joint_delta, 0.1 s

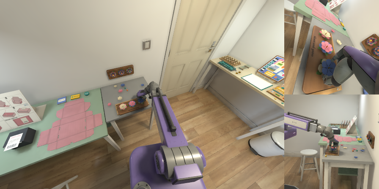R joints 3 80 52 37 -73 -84, 592 87 44, -1 0 -100, 31 95 -1, 29, tips 15 12 122, 15 77 123, 6 35 84, -8 31 77, -18 32 69. Torso joints 641. Base. Camera 32 159 816, 63 -10 -77, -15 -99 0

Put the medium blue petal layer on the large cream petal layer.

R499501499500500501503t500499500i500502500m500500500r500500498l500500500 B500500500
